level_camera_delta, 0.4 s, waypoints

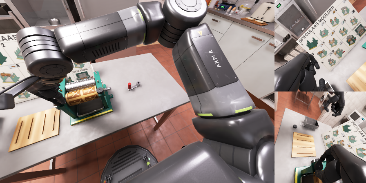R -274 309 173, 1 100 -1, -98 1 20, 9, tips 12 30 124, 16 64 124, 7 45 63, -10 43 56, -22 42 51. L -562 252 158, 0 100 0, 22 0 -97, 17, tips 17 -24 106, 17 -69 107, 6 -44 74, -10 -40 66, -21 -40 59. Base. Camera 1266, 5 80 60, 100 -6 0

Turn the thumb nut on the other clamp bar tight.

R499500500500508500491t518547471i510457475m500500500r500500500l500500500 L499501500500500500501t500500500i500500500m500500500r500500500l499500499 B500500500
